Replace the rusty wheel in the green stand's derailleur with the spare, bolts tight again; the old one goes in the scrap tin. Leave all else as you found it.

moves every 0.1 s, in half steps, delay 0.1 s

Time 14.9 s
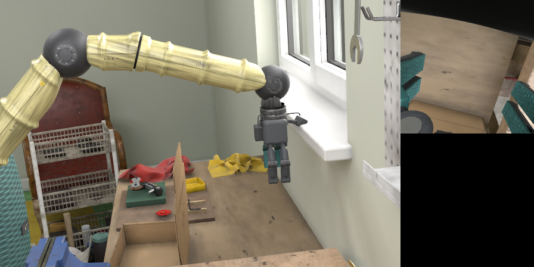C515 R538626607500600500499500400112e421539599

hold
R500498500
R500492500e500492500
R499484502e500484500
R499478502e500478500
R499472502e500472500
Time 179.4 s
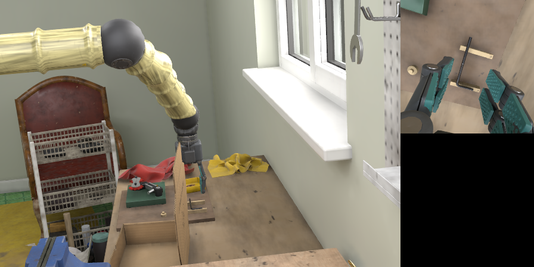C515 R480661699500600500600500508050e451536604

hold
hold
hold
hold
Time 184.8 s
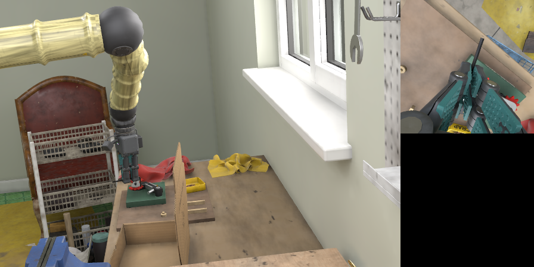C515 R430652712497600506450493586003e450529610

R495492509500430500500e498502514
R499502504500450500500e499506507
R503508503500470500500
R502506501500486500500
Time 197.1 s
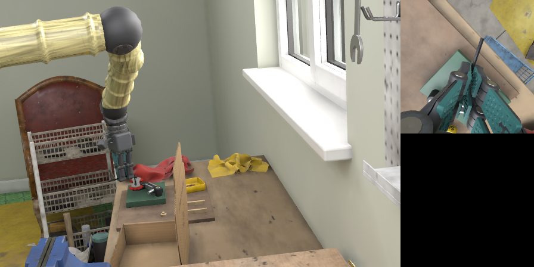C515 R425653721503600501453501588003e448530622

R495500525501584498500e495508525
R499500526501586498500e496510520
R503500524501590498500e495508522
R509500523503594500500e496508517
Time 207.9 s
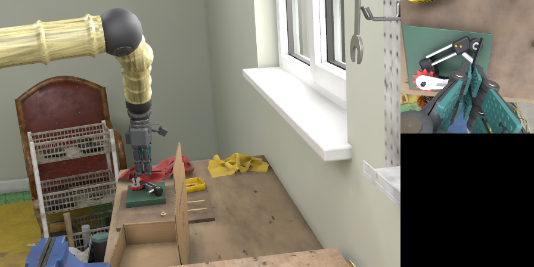C515 R441652725496600499497499400003e448531623

R490500528500400500500e494508529
R484500525500398500500e494504526
R478500520500396500500e495508522
R473500516500394500500e496504515
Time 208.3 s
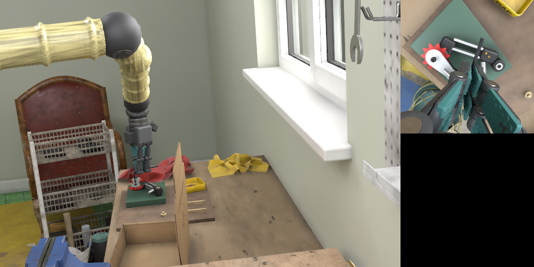C515 R438652730498600497568499426003e447534629

R473500511500394500500e497500510
R472498505500396500500e498500509
R469498500500394500500e499496504
R470500495499394502500e500498500
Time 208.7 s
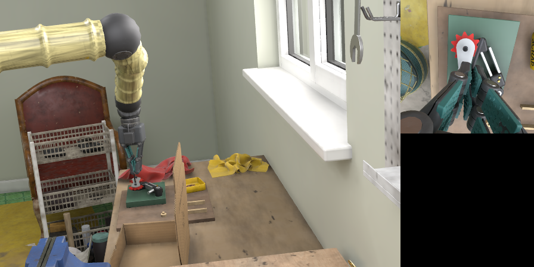C515 R433652733501600497600499497003e446534631

R472502490499398502500e502496491
R476500485500400500500e503490487
R478500479500400500500e504490483
R484500476499404502500e505492478
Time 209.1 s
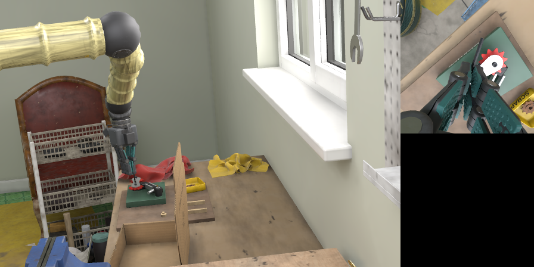C515 R426652731503600498572499569003e446533630

R491500474499406502500e505494478
R495500475499408502500e505494478
R499498476499410502500e505490475
R502500476500414500500e505494475
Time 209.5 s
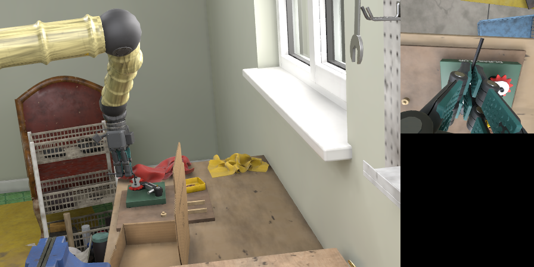C515 R424652725503600500508499600003e447531626

R504500477500416500500e504492477
R507500480499418502500e504490477
R512500479499418502500e505498473
R519496484500418500500e504494477
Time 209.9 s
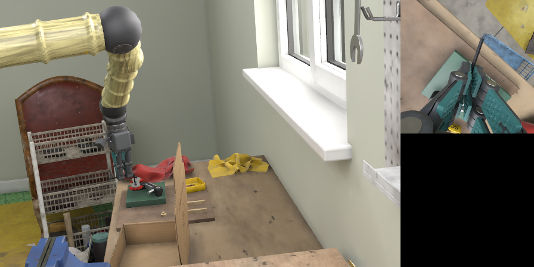C515 R425653720503600502446499584003e448530621

R517500486500420500500e503498484
R519500490500420500500e503502484
R519500493500426500500e502502488
R511502496500454500500e501502493
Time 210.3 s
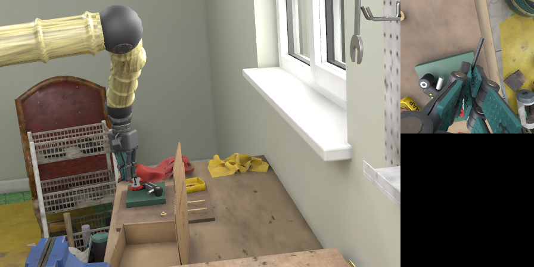C515 R429652717501600504407499538003e449529616

R503502500
R500504500
R499504502500504500500
R496504502500512500500
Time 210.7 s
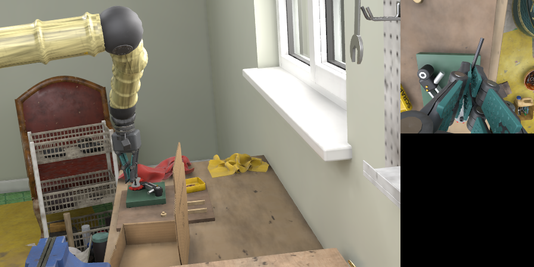C515 R431653716500600504402499518003e449530615

R494504500500518500500
R497504500500506500500
R503500500499490502500
hold
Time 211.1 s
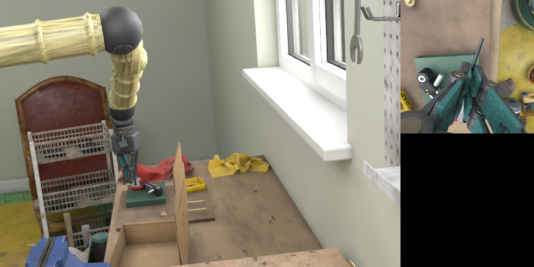C515 R430654717500600504403499526003e449530616

hold
R497500500500500497500
hold
hold
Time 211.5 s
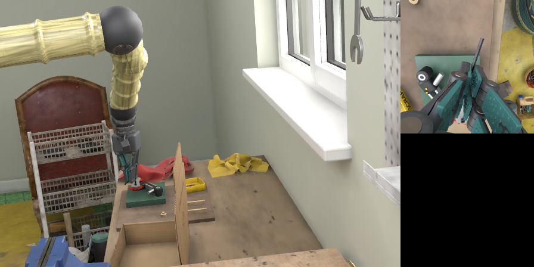C515 R431654717500600504402499522003e449529616

R496500502500516500500e501506496
R489500504500536500500
R485500506500556500500e498500512
R481500510500570500500e497502519
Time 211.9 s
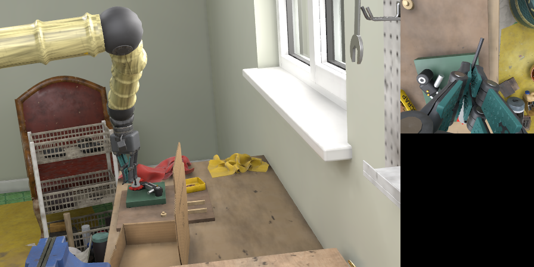C515 R429654717501600504406500534003e449530617

R481500513500578500500e497508519
R483500517500580500500e496508523
R486500520500580500500e496508523
R489500522500582500500e495508525
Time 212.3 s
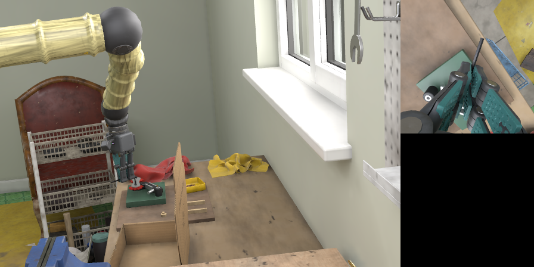C515 R426654720503600502440501580003e448530621

R493500523502584501500e496508520
R495500525503586500500e496508520
R499500526501588498500e496512520
R503500524501588498500e495510522
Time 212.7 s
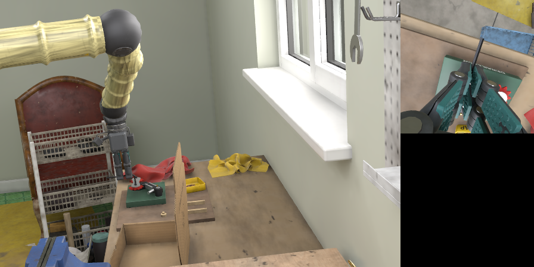C515 R424654725503600500499500600003e447532626

R509498526502592501500e496510517
R513498524502594501500e496508517
R516500521501596498500e497510513
R520500517501600498500e498508509
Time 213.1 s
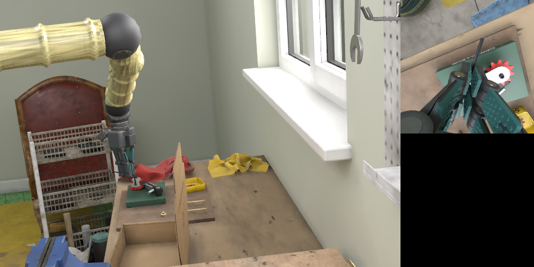C515 R426654730502600497564501577003e446534630

R525500514501602498500e499506504
R528500508501604498500e500504500
R529500503501604498500e501502496
R529500496501604498500e503504490
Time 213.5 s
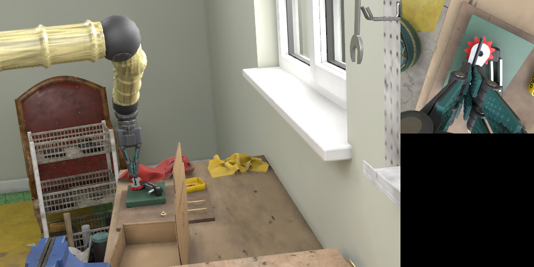C515 R431654733500600496599501510003e446536632

R527498489501604498500
R526498485500604497500e504492483
R521500481498604499500e505500478
R517500477500602500500e505494478
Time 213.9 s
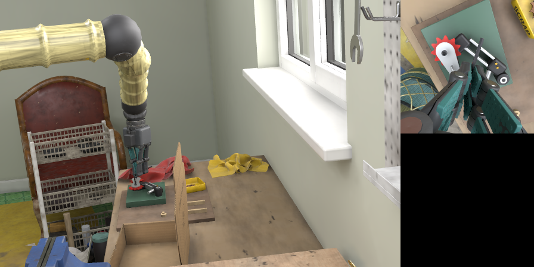C515 R438654731498600498577500436003e447535629

R512500473500600500500e505488478
R506500471498598499500e505488475
R500500472498596499500e505490475
R496500473498596499500e504486477
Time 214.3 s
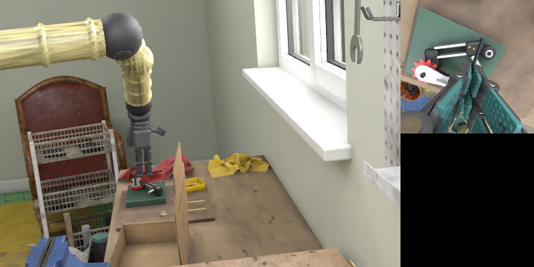C515 R441654726497600500511500401003e448533623

R491500474500594500500e504488477
R488500477500588500500e503488481
R487500484500570500500e501488493
R491498489499550502500e500488497
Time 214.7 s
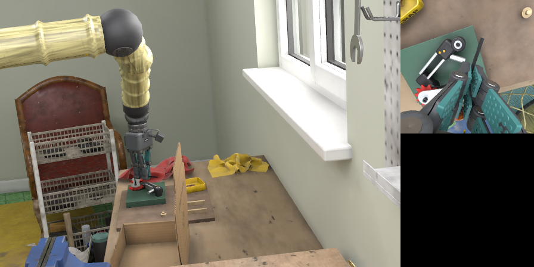C515 R439654720498600503444501417003e449531618

R494494495499528502500e500492497
R499488502499502502500e501496493
R508488509499462502500e500502500
R513494516499428502500e498510514
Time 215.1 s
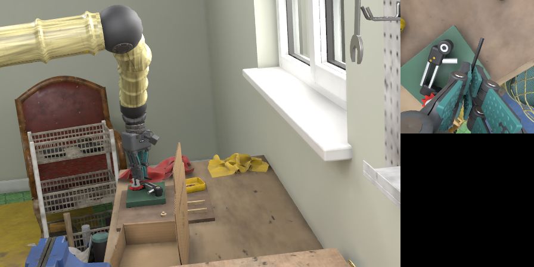C515 R438653719497600502427500432003e449529617

R512500523499412502500e497512519
R508498528500408500500e496510523
R504500527500406500500e496516523
R498500527501404498500e495514527
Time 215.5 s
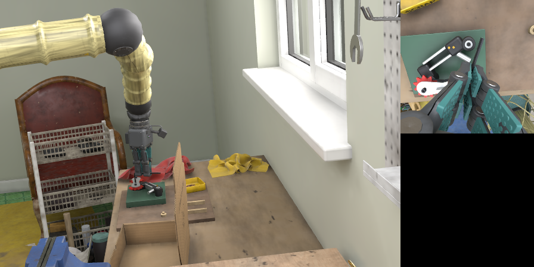C515 R440652723496600500480499402003e448531621

R494500526501402498500e495510525
R490500528500398500500e494510529
R484498525500396500500e494508529
R479500522500396500500e495506522
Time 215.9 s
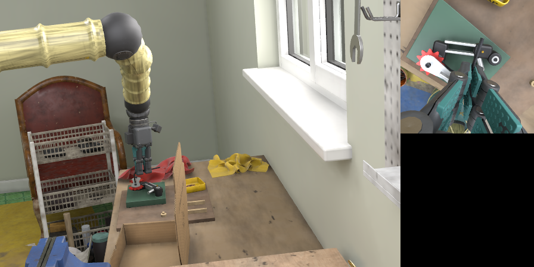C515 R439652729497600498552500415003e447534627

R473500516500396500500e495504522
R471500512500394500500e496504517
R471500507500394500500e497500513
R469500500499394502500e499500504
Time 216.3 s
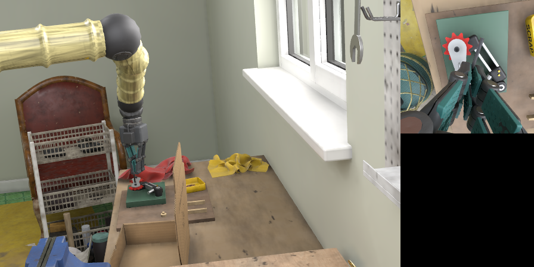C515 R434652733500600497598499478003e446535631

R471500494500396500500e500496500
R472500487500398500500e502494491
R477498483499400502500e503492487
R480500480499400502500e503492487
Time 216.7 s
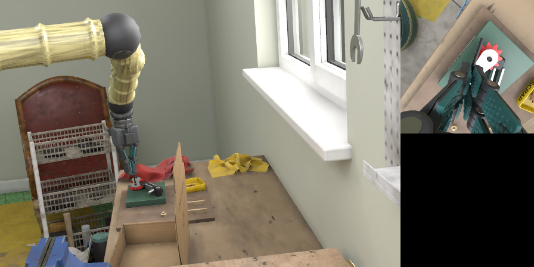C515 R428652732503600498584499554003e446534631

R484500479499402502500e504492483
R489500475500406500500e505492478
R494500474499410502500e506494474
R498500475499412502500e505490475
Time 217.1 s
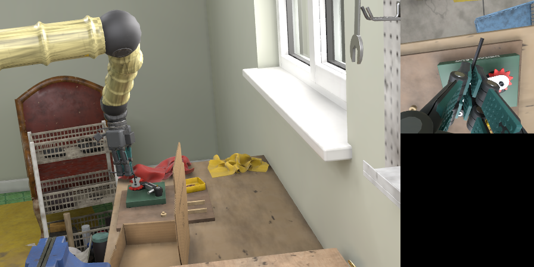C515 R424652727504600500525499597003e447532627

R502500476500414500500e505494475
R507500477500414500500e505494473
R508498478499416502500e504492477
R511500481499418502500e504494477
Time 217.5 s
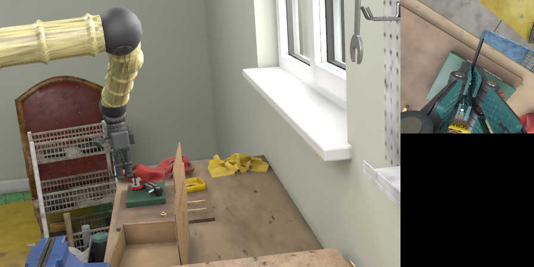C515 R425652721503600502460499592003e448530622

R516498485500420500500e504496480
R517502486500420500500e504502480
R519500490500420500500e503498481
R519502493499426502500e502500486
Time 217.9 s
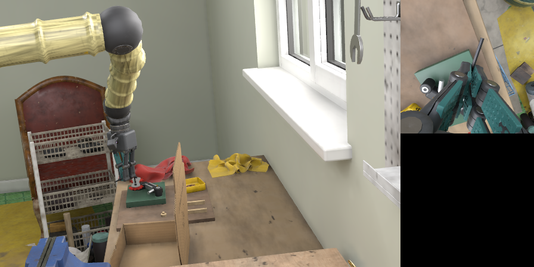C515 R428652718501600503414500551003e449530617

R513500498500454500500
R504500501500484500500
R497502500500500500500
R497504500500506500500
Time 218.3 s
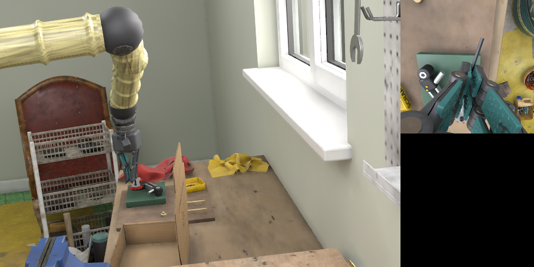C515 R431653717500600504402499518003e449530615

R497504500500512500500
R494504500500516500500
R497502500500504500500
R502500501498490499500
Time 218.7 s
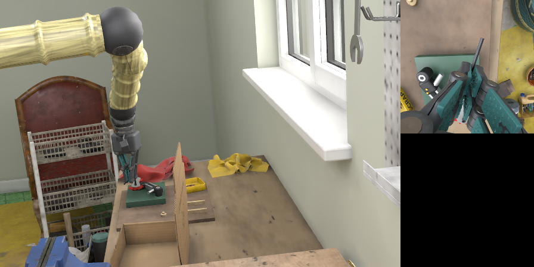C515 R430654717500600504403499526003e449530616

hold
R500500500
hold
hold
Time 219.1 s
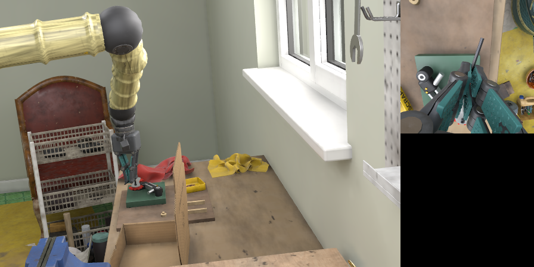C515 R430654717500600503402500522003e449530616

R494500500500518500500e501506496
R489500504501540498500
R484500507500558497500e498502514
R481500513498572499500e497502519
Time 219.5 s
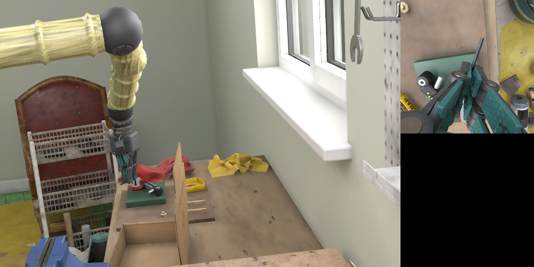C515 R429654717502600504409500541003e449530616

R481500516500578500500e497506519
R484500515502578501500e497506516
R487500518502578501500e496506520
R489500522500580500500e496510523
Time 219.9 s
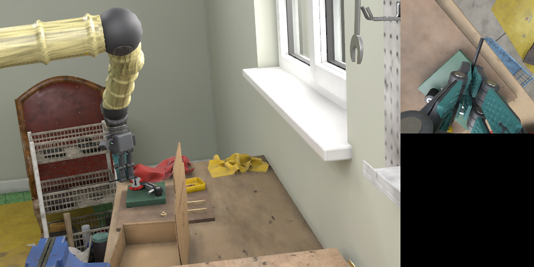C515 R425654720503600501447500585003e448531621

R492500525500582500500e496512523
R495500525501582498500e496510520
R499500523501584498500e495506522
R505498525502588501500e496506517
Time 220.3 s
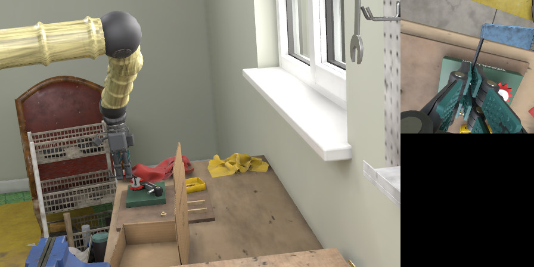C515 R424654725504600499506501600003e447533626

R508498525503590500500e496508517
R512500523501592498500e496510517
R516500521501594498500e496510517
R520500517501596498500e498508509
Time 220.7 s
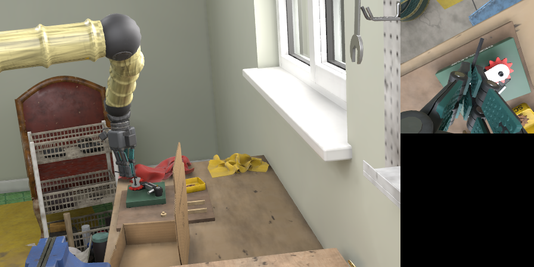C515 R426654730502600497569501572003e446535630

R522500514501598498500e499508504
R526500509501600498500e500504500
R527500505501602498500e501502496
R528500498501602498500e503504490
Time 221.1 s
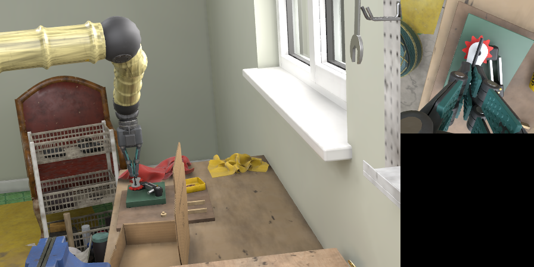C515 R432654733499600496600501505003e446536632

R528500492501602498500
R524500487501602498500e504496485
R523498483500600497500e505496478
R518500479498600499500e505496478
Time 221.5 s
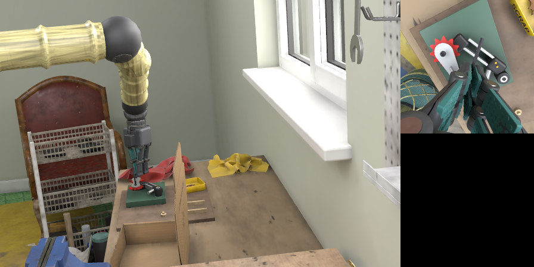C515 R438654731497600498575501433003e446536629

R512500476498598499500e505490475
R508500475501594498500e506490471
R504500477500582500500e505494475
R501500480499568502500e503492484
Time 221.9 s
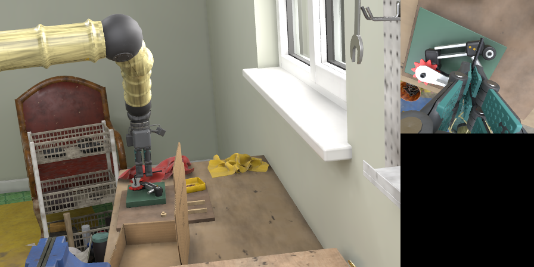C515 R441654726497600501512501401003e448535623

R496500483498562499500e502490488
R494500485498560499500e502492488
R493500486500558500500e502492488
R492500485500558500500e502494488
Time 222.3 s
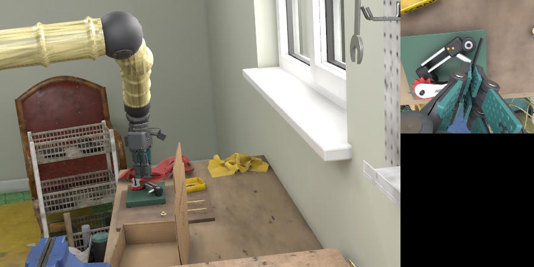C515 R440654722497600501466500406003e449533620

R490500487500558500500
R491500489499554502500
R492500494499534502500
hold
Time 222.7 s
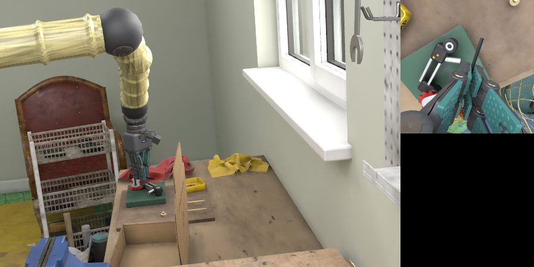C515 R438654719498600503433500426003e449531617

R497500500500504500500
hold
hold
R499500502500500500500
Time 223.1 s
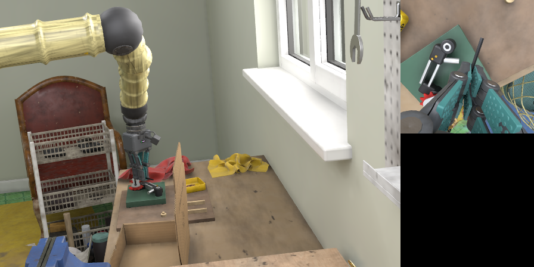C515 R438654719498600503431500428003e449530617

R502500504500486500500e500508503
R505500507500476500500
R503498505500482500500
R500496503500492500500
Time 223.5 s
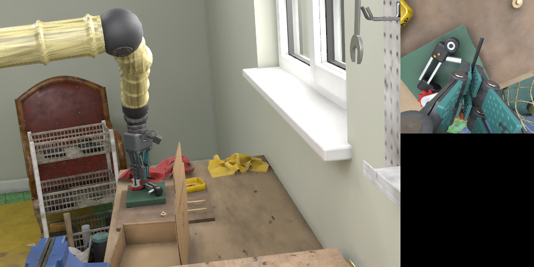C515 R439654720497600502439500421003e449531618

hold
R499494502
R499492502500500500500
R499492502
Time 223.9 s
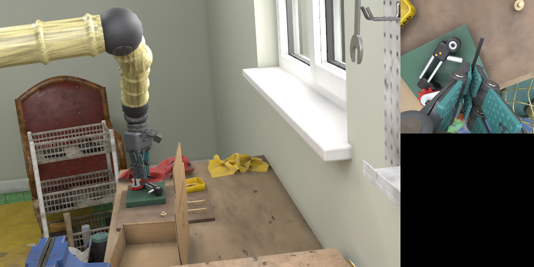C515 R439653720497600502441500420003e449530618

R500494500
hold
R500500500
hold
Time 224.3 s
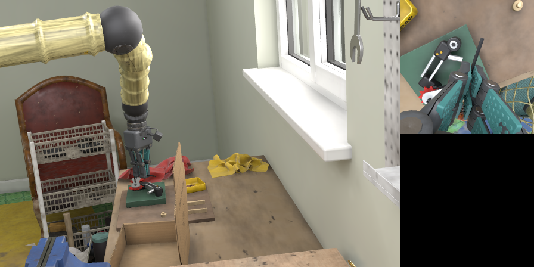C515 R439652720497600502441500420003e449530618

R500498503500496500500
R504490508500474500500e500504500
R507484514500450500500e500504500
R507484519500432500500e498502512
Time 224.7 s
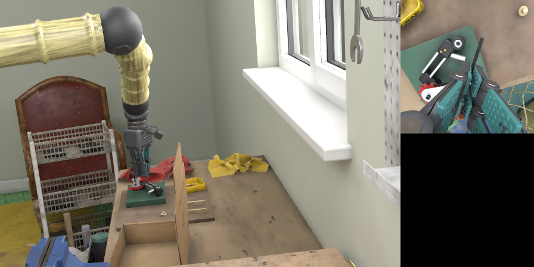C515 R439651721497600502452500412003e449530618

R504488527500420500500e496504523
R500494531500418500500e495508527
R497496534498420499500e494512532
R496498533500420500500e494514532
